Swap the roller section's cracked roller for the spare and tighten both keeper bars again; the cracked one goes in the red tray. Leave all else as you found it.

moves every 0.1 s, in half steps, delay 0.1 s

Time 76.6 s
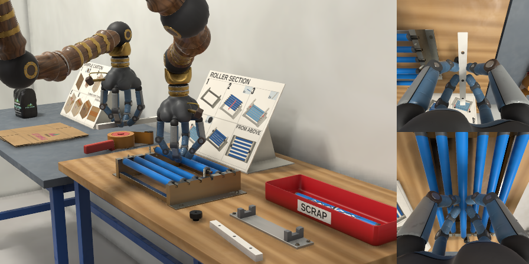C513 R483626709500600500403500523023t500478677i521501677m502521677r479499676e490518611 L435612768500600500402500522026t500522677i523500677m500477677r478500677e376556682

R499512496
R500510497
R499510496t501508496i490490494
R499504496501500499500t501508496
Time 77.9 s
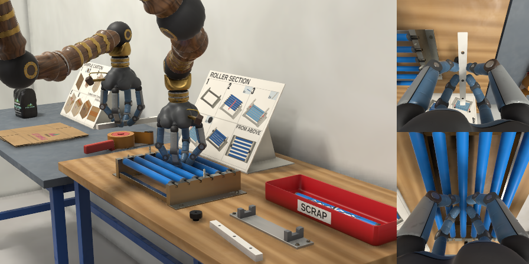C513 R483630709501600500403501523026t500477677i523502677m502523677r478498676e488520612 L435612768500600500402500522026t500522677i523500677m500477677r478500677e376556682

R500474497t500497500i503499500m500503500r497500500
R502456496t500497501i504499501m499504501r496501501
R502440493t500496501i505499501m499504501r495501501e529480492
R503426480t500496501m499504502r495501502
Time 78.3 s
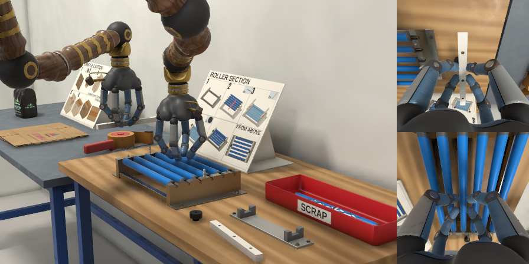C513 R483623708501600501403501523033t500473678i526501677m501526677r474499677e491518610 L435612768500600500402500522026t500522677i523500677m500477677r478500677e376556682

R510422463499502501500i503499501
R516446435499504501500i502500501m499502501
R524476412r499501501e539508419
R528494399499502501500e534512410
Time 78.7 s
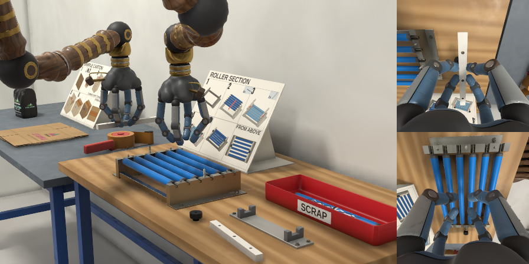C513 R486610698501600501403501525040t500470678i530500679m500530679r470499678e500516599 L435612768500600499402500522026t500522677i523500677m500477677r478500677e376556682

R529502396499502501500i501500500m500501500r499500500e527514409
R527504398497502503500
R527502400497504503500
R527502400
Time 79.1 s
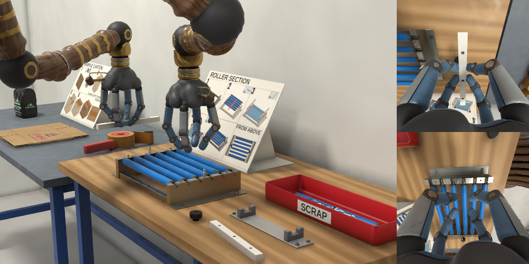C513 R493610674500600501404500527041t500470678i531500679m500530679r470500679e508520571 L435612767500600500402500522026t500522677i523500677m500477677r478500677e376556682

R527504398497502500500
R527502398e511496410
R528502399499502501500e510490411
R528502399499504501500
